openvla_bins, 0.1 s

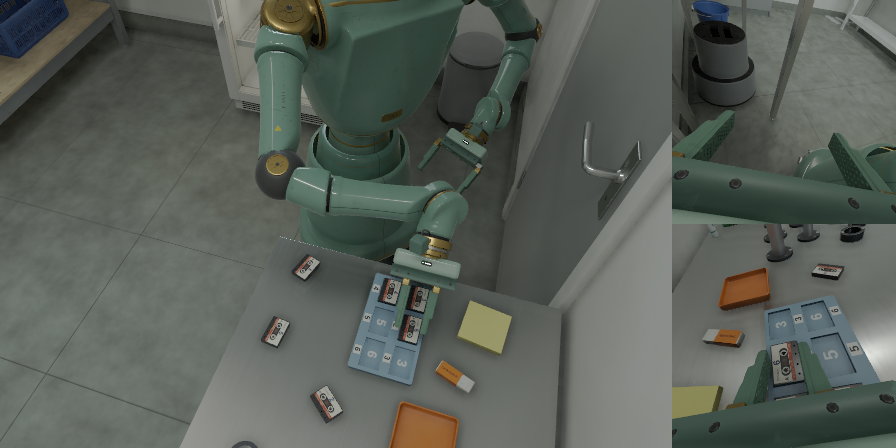R 131 172 851, -25 97 -5, -95 -24 19, 33. L 269 -117 1267, -62 78 6, -70 -59 40, 110. Camera 1610, -1 -60 -80

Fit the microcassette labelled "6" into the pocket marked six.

128 128 128 128 128 128 72 128 128 128 128 128 128 255
